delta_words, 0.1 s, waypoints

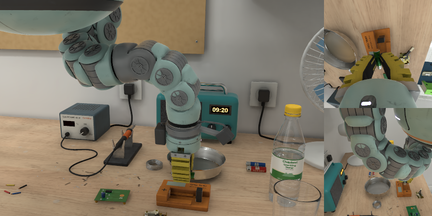R 46 318 641, 3 98 18, -22 18 -96, 10. Camera 393, 0 27 96, 100 0 0

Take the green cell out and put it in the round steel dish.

R right 30 away 90 tipnear 6 tipleft 2 close 1
